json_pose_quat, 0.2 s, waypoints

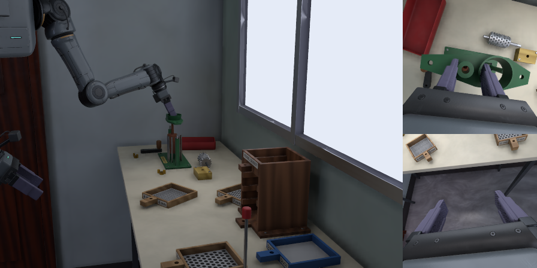R 503 -148 990, 39 63 -67, 85 -52 0, 94. L 191 744 1031, 26 33 -91, 79 -61 0, 46. Base. Camera 1559 -746 1408, -61 76 -23, 78 62 0
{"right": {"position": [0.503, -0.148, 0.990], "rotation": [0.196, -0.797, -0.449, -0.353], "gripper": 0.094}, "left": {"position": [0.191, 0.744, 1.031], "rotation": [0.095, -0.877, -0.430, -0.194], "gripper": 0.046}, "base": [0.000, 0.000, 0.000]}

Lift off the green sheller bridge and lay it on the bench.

{"left": {"position": [0.176, 0.728, 1.038], "rotation": [0.093, -0.882, -0.420, -0.194], "gripper": 0.036}}
